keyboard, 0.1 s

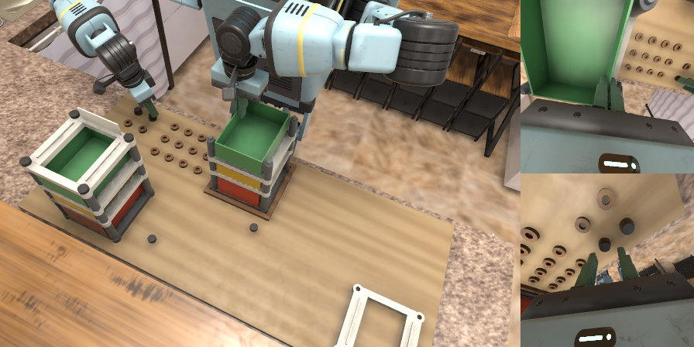R -274 787 741, 17 98 12, -57 -1 82, 36. L -17 630 590, 0 100 0, -90 0 43, 2. Base. Camera 845, 4 83 56, 100 -5 0

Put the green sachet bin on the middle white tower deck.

L> f1 x2
